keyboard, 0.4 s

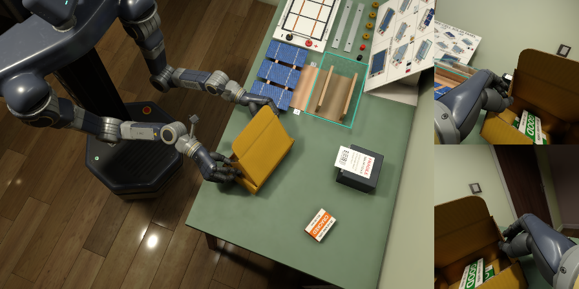R 54 1070 346, 93 34 -13, 3 -42 -91, 4, tips 21 36 124, 23 59 128, 4 51 123, -12 48 122, -28 49 109. L 170 1069 499, 38 34 -86, -88 42 -23, 7, tips 17 -38 124, 18 -67 127, 4 -54 125, -11 -51 121, -28 -53 109. Base. Camera 1967, 0 93 38, 100 1 0

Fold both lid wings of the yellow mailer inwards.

R> f1 x4 thumb -2 -1 0 middle 0 -1 0 L> a2 r8 w2 x7 thumb 1 10 4 index -1 -14 4 middle -1 -2 2 ring 1 2 -1
